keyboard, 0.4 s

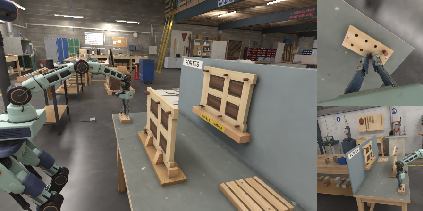R -246 504 1396, 0 100 0, -89 0 45, 12. Base. Camera 564, 1 30 95, 100 -4 0

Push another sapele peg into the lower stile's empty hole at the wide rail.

> a1 r26 x12
